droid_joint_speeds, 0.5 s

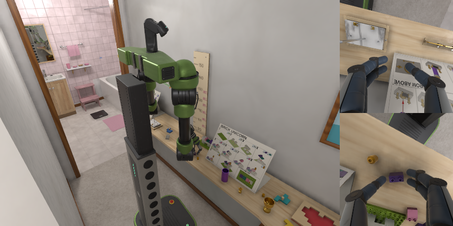R joints -56 -5 94 -39 -101 -76, 319 10 885, 0 -1 -100, -61 79 -1, 44, tips 0 -31 145, 12 30 147, -12 30 147. L joints 66 18 89 -24 -75 -142, 262 738 1023, 0 0 -100, -25 97 0, 37, tips 0 28 146, 12 -27 147, -12 -27 146. Torso joints 784. Base. Camera -403 -953 1893, 42 77 -47, 86 -50 -5

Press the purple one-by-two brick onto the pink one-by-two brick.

[0.00, 0.00, -0.01, 0.00, 0.00, 0.00, 0.76, 0.000, 0.012, 0.000, 0.000, -0.011, 0.000, 0.000, -0.013, 0.000, 0.00, 0.00, 0.00, 0.00, 0.00, 0.00, 0.70, 0.000, 0.000, 0.000, 0.000, 0.000, 0.000, 0.000, 0.000, 0.000, 0.000, 0.000, 0.000, 0.000]
